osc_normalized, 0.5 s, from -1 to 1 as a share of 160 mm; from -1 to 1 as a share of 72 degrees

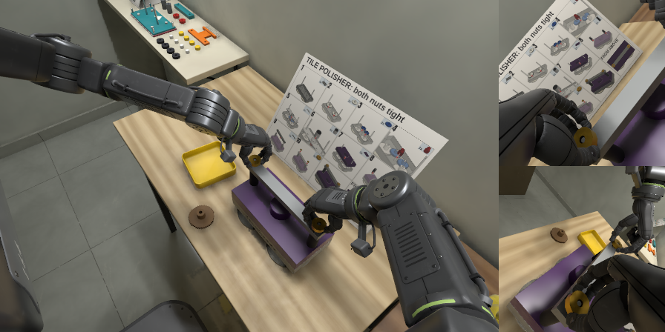R 501 -100 170, 0 -2 -100, -18 98 -2, 20, tips 11 24 104, 20 58 105, 3 57 104, -8 34 53, -18 33 48. L 499 112 170, -1 1 -100, -98 21 1, 19, tips 15 -23 104, 20 -55 105, 2 -56 104, -8 -34 53, -18 -33 48. Base. Camera 213 -239 724, 38 49 -79, 80 -60 0

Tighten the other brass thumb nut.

[-0.006, 0.007, -0.004, 0.001, 0.001, -0.638, 0.84, -0.026, -0.150, 0.113, 0.009, 0.077, 0.036, 0.007, 0.068, 0.041, 0.001, 0.000, -0.017, -0.002, 0.000, -0.014, 0.002, 0.009, -0.003, 0.001, 0.004, -0.661, 0.83, -0.039, 0.171, 0.112, 0.011, -0.084, 0.038, 0.009, -0.085, 0.046, 0.001, 0.000, -0.016, -0.002, -0.002, -0.016, 0.000, 0.000, 0.000]
